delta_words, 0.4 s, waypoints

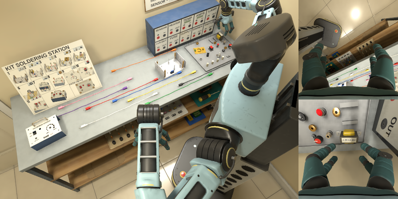R 467 886 1123, 20 98 8, -39 0 92, 57, tips 18 -37 131, 19 37 131, -19 37 131, -19 -37 131. L -31 747 284, -1 100 0, -99 -1 14, 112, tips 19 66 131, 19 -66 131, -19 -66 131, -19 66 131. Base. Camera 963, -4 84 54, 100 5 0

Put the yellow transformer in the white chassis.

R left 3 down 36 away 1 tipleft 1 open 1t500500500i500500500m500500500r500500500 L right 0 tipaway 0
